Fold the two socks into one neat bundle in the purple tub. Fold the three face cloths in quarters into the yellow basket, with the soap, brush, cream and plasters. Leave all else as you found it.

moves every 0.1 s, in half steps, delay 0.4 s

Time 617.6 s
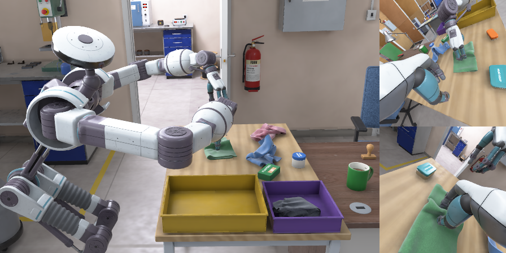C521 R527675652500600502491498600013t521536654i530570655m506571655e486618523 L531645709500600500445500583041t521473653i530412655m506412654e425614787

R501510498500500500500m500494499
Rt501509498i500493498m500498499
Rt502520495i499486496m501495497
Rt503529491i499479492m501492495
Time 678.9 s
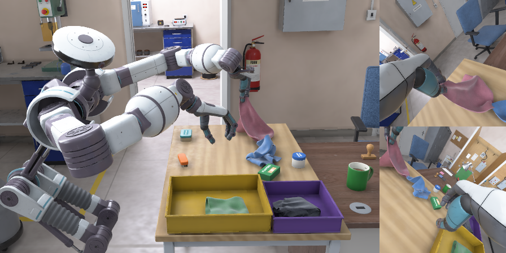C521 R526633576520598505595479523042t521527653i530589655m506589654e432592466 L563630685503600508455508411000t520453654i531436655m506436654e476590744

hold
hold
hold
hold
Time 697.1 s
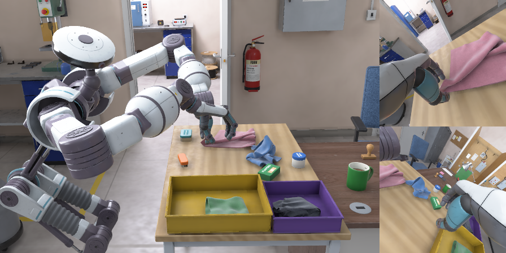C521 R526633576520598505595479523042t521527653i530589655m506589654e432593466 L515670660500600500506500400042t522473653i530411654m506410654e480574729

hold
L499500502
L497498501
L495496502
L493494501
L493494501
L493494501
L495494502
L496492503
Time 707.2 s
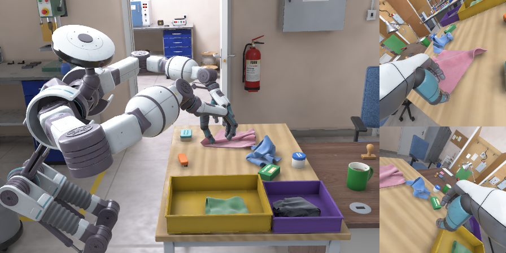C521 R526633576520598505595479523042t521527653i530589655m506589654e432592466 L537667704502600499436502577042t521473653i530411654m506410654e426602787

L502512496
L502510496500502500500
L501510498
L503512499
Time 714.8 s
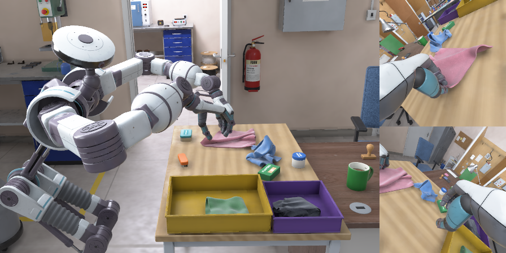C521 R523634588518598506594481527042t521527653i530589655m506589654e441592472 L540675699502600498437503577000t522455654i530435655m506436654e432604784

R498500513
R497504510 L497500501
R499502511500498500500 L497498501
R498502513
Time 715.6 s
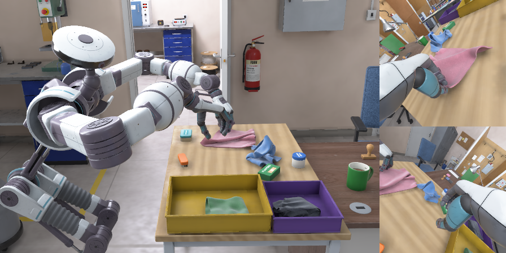C521 R522635593517598505594482530042t521527653i530589655m506589654e444590474 L540674699502600498436503577000t522455654i530435655m506436654e432604784

R499502511 L499498502
R499502511499498502500 L499498502
R498502513 L497498501500498500500
R498504513
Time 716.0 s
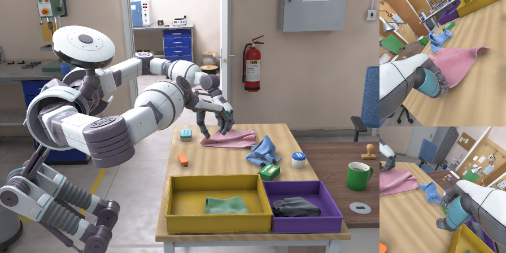C521 R521636596517598506593482531042t521527653i530589655m506589654e446590475 L540674700502600498436503577000t522455654i530435655m506436654e431604784

R496504512500498500500 L499498502
R496502512 L499498502
R496502512 L499498502
R498502513e506490505 L497498501
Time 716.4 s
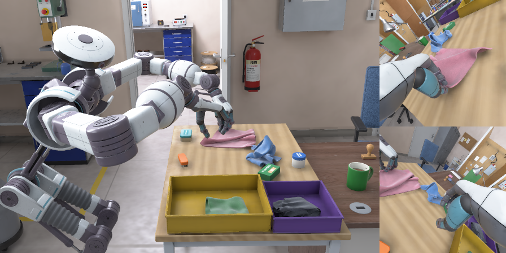C521 R521636598516599505593483532042t521527653i530589655m506589654e448590477 L539674700502600498435503576000t522455654i530435655m506436654e431603785

R499504511499498502500e506492505 L498498504
R498502513
R496502512 L499498502
R496502512502498501500 L497500501
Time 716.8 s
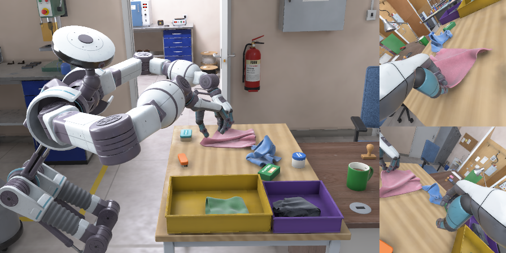C521 R520637600516599505593483532042t521527653i530589655m506589654e449589478 L539673700502600498435503576000t522455654i530435655m506436654e430604785

R499502511
R499502511500498500500 L498500504500498500500
R496504512
R496504512 L498500504
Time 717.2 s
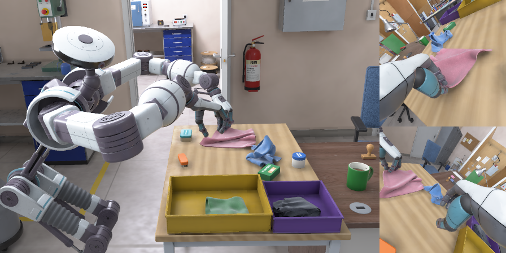C521 R520637603515599506593484534042t521527653i530589655m506589654e451589480 L539673701502600498435503576000t522455654i530435655m506436654e430604785

R498502513500498500500 L499498502
R498502513 L499498502
R496502512499498502500 L497498501
R496502512 L496498503
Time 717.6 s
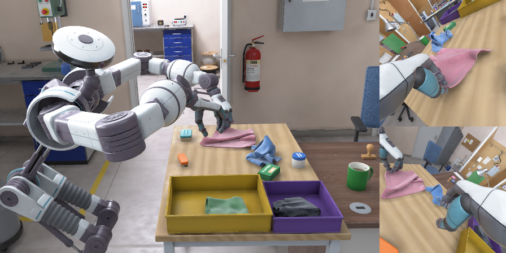C521 R519638605515599506592484534042t521527653i530589655m506589654e453589481 L538673701502600498435503576000t522455654i530435655m506436654e429604785

R498502513
R498504513 L499500502
R499504511500498500500 L499500502499498502500
R497502510e505494507
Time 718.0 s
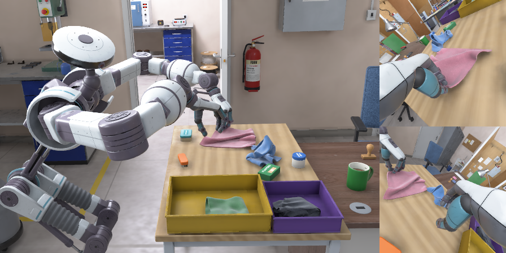C521 R519638607514599505592485536042t521527653i530589655m506589654e454589483 L538672701502600498435503576000t522455654i530435655m506436654e429604786

R496502512500498500500e505490507 L496498503
R495502513e507492508
R496502512501498503500e507498508
R497504510 L499502502
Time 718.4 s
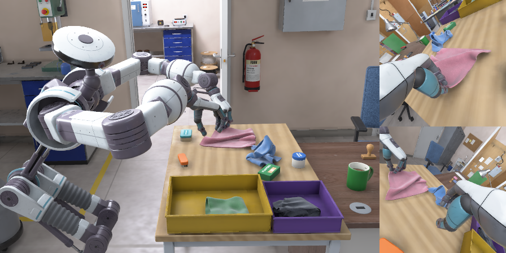C521 R518639610514599505592485536042t521527653i530589655m506589654e456588484 L538672702501600498434503575000t522455654i530435655m506436654e428604786

R499504511500498500500 L499500502
R498504513 L498498504
R496502512500498500500
R496502512 L496500503
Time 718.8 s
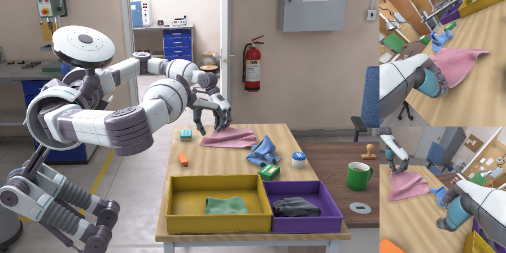C521 R518639612513599506592486537042t521527653i530589655m506589654e457588486 L537672702501600498434503575000t522455654i530435655m506436654e428604786

R498502513
R498504513499498502500 L496500503500498500500
R499502511
R496502512 L498500504500498500500
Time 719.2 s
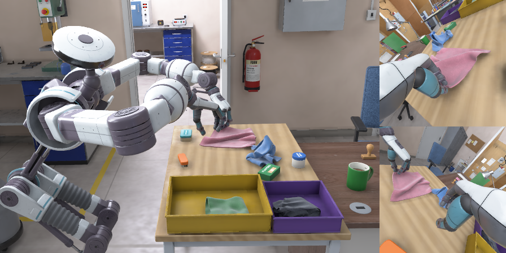C521 R517640615513599506591485538042t521527653i530589655m506589654e459588487 L537672703501600498434503575000t522455654i530435655m506436654e427604786

R496502512500498500500 L498500504
R496504512 L496500503500498500500
R498504513499498502500 L496500503
R498504513499498502500 L496500503500498500500
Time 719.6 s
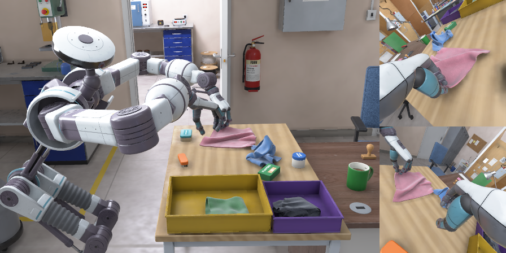C521 R517641617512599506591486539042t521527653i530589655m506589654e461588489 L536672703501600498433503574000t522455654i530435655m506436654e426604787

R499502511
R497502510500498500500 L499500502500498500500
R496502512 L499498502
R496504512499498502500 L496498503500498500500
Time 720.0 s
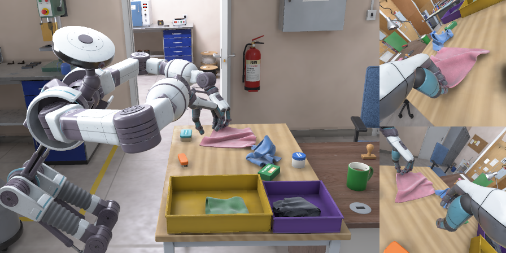C521 R516641619512599505590487541042t521527653i530589655m506589654e463588491 L536672704501600498433503574000t522455654i530435655m506436654e425604787

R498504513499498502500 L495500504
R498504513e507496508 L497500505500498500500
R499504511500498500500e505494507 L498500504e500494500
R497504510 L496500503500498500500
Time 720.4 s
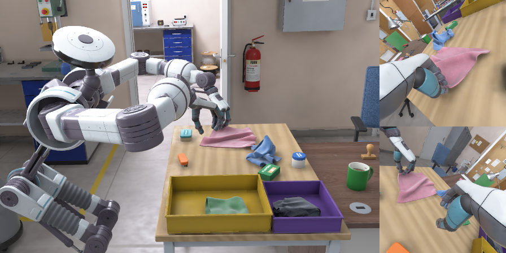C521 R515642621511599505590487542042t521527653i530589655m506589654e464588493 L535672704502600498432503573000t521455654i530435655m506436654e425604787

R497502510499498502500 L496498503
R496504512499498502500 L495500504500498500500
R498504513 L496500503
R498504513500498500500 L496500503500498500500
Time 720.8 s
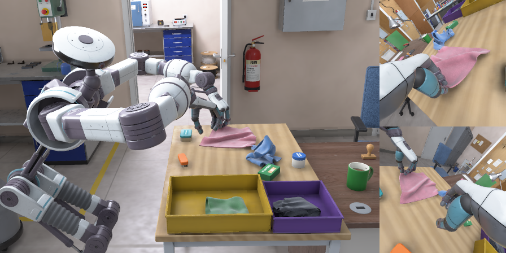C521 R515643624511599505589488543042t521527653i530589655m506589654e466587495 L535671705502600498431503572000t521455654i530435655m506436654e424603788

R497504510 L496500503
R497502510499498502500 L495500504500498500500
R496504512499498502500 L495500504
R498504513 L497500505500498500500
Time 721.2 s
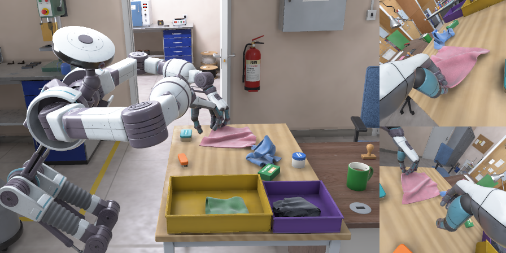C521 R514643626510599505589489544042t521527653i530589655m506589654e467587497 L534672706502600498430503571000t521455654i530435655m506436654e423604788

R496504512500498500500 L497500505
R496504512 L495500504500498500500
R496504512499498502500 L495500504
R496504512499498502500 L495500504500498500500
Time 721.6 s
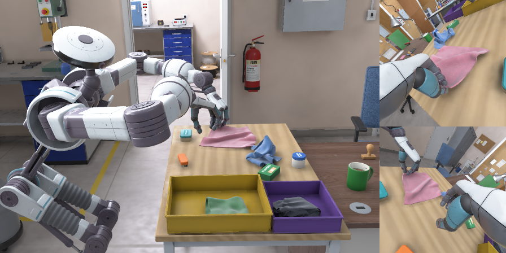C521 R514644628509600504589490545042t521527653i530589655m506589654e469587498 L533672706502600498429503571000t521455654i530435655m506436654e421604789

R499504511 L495500504
R499504511500498500500 L495500504500498500500
R497504510499498502500 L495498504
R496504512499498502500e505492507 L495500504500498500500
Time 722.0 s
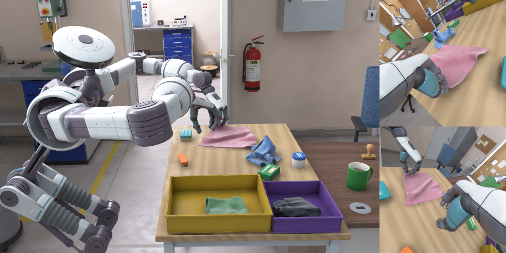C521 R513645631508600504588491546042t521527653i530589655m506589654e471587500 L532671707502600498429503570000t521455654i530435655m506436654e420604789

R496504512 L495500504
R498504513500498500500 L495500504500498500500
R497506510 L495500504
R499506511499498502500 L495500504500498500500
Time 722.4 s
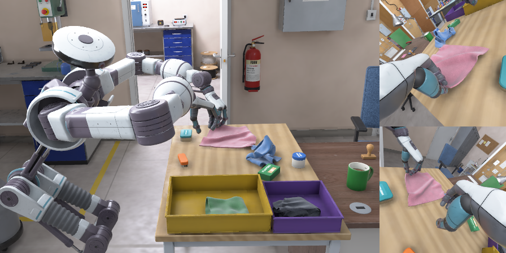C521 R513646633507600504588492548042t521527653i530589655m506589654e472587502 L532671708502600498428503569000t521455654i530435655m506436654e419604790

R497504510499498502500 L495500504500498500500
R496504512 L495500504500498500500
R496504512500498500500 L495500504500498500500
R496504512 L495500504
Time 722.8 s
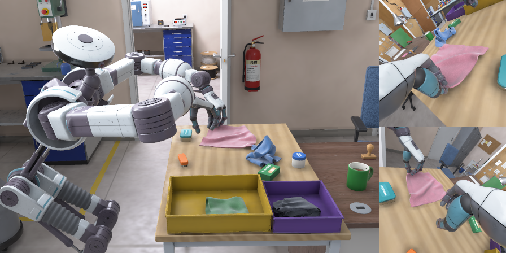C521 R512647635507600503587492549042t521527653i530589655m506589654e473587504 L530671709502600498427503568000t521455654i530435655m506436654e417604790

R499504511499498502500 L495500506500498500500
R499504511499498502500 L495500506
R496504512 L495500506500498500500
R496504512502498501500 L495500504500498500500
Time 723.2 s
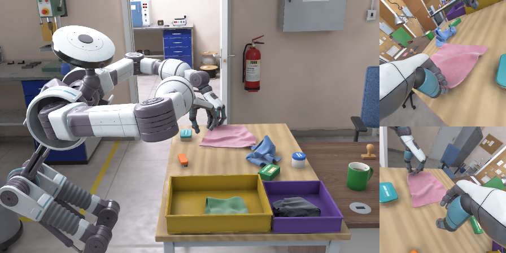C521 R511648638506600503586493550042t521527653i530589655m506589654e475587506 L530671710502600498426503567000t521455654i530435655m506436654e416605791

R496506512500496500500 L494500504
R497506510 L494500504500498500500
R497506510499498502500 L495500504
R497504510 L495500506500498500500
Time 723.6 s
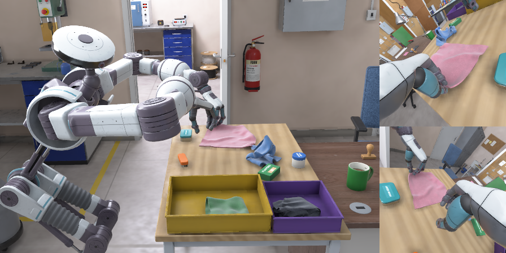C521 R511648640505600503586494551042t521527653i530589655m506589654e476588508 L529671711502600498425503566000t521455654i530435655m506436654e414605791

R496504512 L495500506500498500500
R496504512499498502500e505494512 L495500506
R498506513e506496510 L495500506500498500500
R499506511e505498507 L495500506
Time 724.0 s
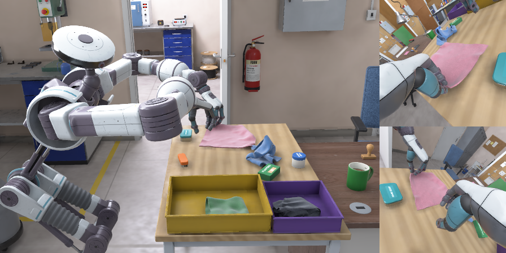C521 R510650642504600503585495553042t521527653i530589655m506589654e477588510 L527671712502600498424503565000t521455654i530435655m506436654e413605792

R497504510500498500500 L495498504500498500500
R497504510 L494500504
R496506512499498502500 L494500504500498500500
R497504510499498502500 L495500506500498500500
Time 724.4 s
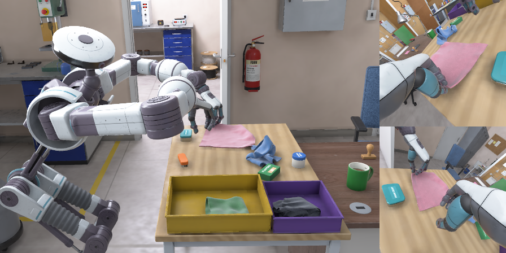C521 R510651644504600502584496553042t521527653i530589655m506589654e479588512 L526671713502600498424503565000t521455654i530435655m506436654e411606792

R497502505
R499500502
hold
hold
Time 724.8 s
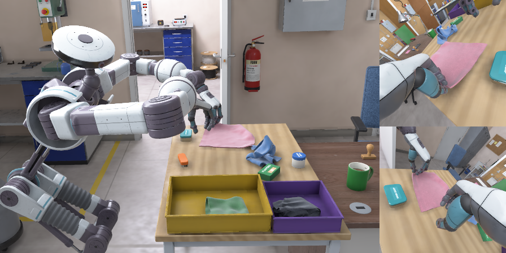C521 R509652646503600502584497555042t521527653i530589655m506589654e480588514 L525671714503600498423504564000t521455654i530435655m506436654e409606793

R500502500
R500504504
R500506509500502500500
R501506512500504500500
R501506512
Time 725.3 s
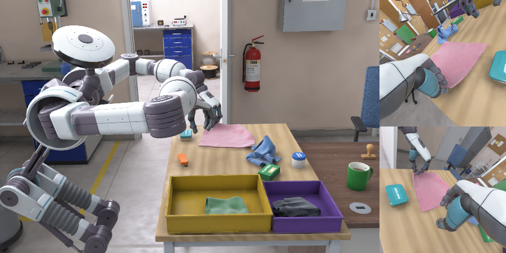C521 R509652647503600502583497555042t521527653i530589655m506589654e480588515 L525671715503600498423503564000t521455654i530435655m506436654e409606793

R501506512500502500500
R500506509500502500500
R500506509500504500500
R502508510
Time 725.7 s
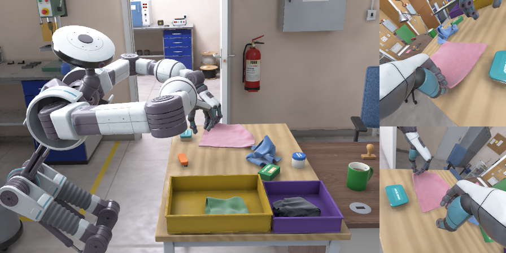C521 R509653649503600502584497553042t521527653i530589655m506589654e481589517 L525671715502600498423503564000t521455654i530435655m506436654e409606793

R502508510500504500500
R500508509
R500508509500502500500
R499508511500502500500e506498514
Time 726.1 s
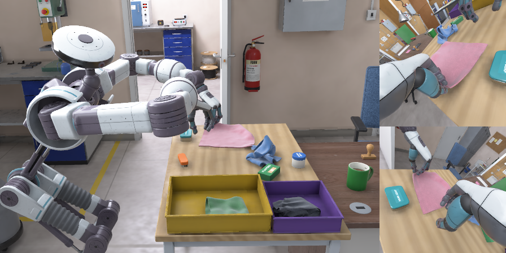C521 R509654651503600502585497552042t521527653i530589655m506589654e483589519 L525671715503600498423503564000t521455654i530435655m506436654e409606793

R502508510500504500500e506498514
R502506510e505500512
R502506510500504500500e505498512
R500508509e505500512
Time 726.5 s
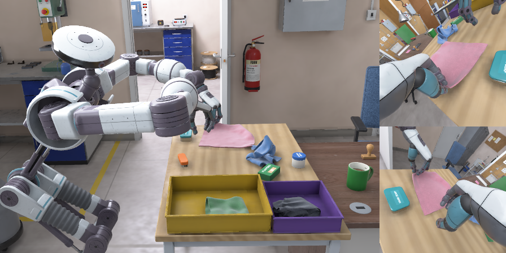C521 R509656652502600502586497550042t521527653i530589655m506589654e484590522 L525671715503600498423503564000t521455654i530435655m506436654e409606793

R498512508500504500500
R501510507
R501510507500504500500
R501510507
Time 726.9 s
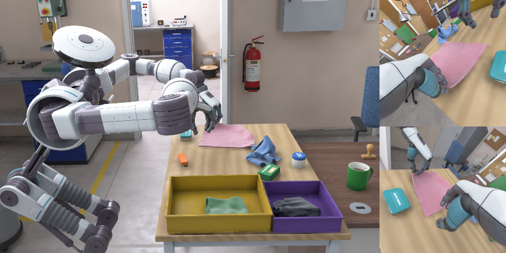C521 R509657655502600502588497548042t521527653i530589655m506589654e485590525 L525671715503600498423503564000t521455654i530435655m506436654e409606793

R500508509500502500500
R500508509500502500500
R500510509500504500500
R501510507
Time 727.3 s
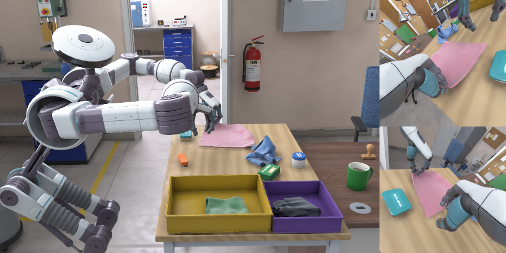C521 R509660656502600502589497546042t521527653i530589655m506589654e486591527 L525671715502600498423503564000t521455654i530435655m506436654e409606793

R501510507500504500500
R502510505
R501512507498504499500
R501510507
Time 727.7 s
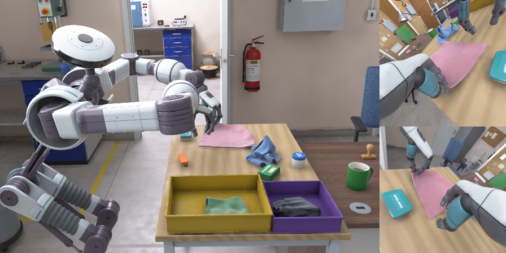C521 R509661658502600502590497544042t521527653i530589655m506589654e487592529 L525671715503600498423503564000t521455654i530435655m506436654e409606793

R499510506500504500500
R500510504
R500510504500504500500
R502510505
